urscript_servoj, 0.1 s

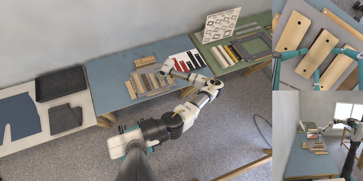R joints 59 72 -85 108 73 -68 -56, 472 -433 26, 1 2 -100, -6 100 2, 71, tips 0 -36 200, 36 28 198, -39 20 199. Torso joints 499. Base. Camera 29 -29 1138, 34 -10 -93, -30 -95 0
servoj([1.0321, 1.2651, -1.4900, 1.8782, 1.2802, -1.1896, -0.9714])
rq_move(152)
set_thumb([0.000, -0.036, 0.200])
set_index([0.036, 0.028, 0.198])
set_middle([-0.039, 0.020, 0.199])
set_torso([0.499])
set_base([0.000, 0.000, 0.0000])

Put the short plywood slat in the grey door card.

servoj([1.0346, 1.2571, -1.4911, 1.8691, 1.2852, -1.2031, -0.9742])
rq_move(159)
set_thumb([0.000, -0.031, 0.199])
set_index([0.037, 0.026, 0.198])
set_middle([-0.034, 0.024, 0.199])
set_base([0.000, 0.000, 0.0001])
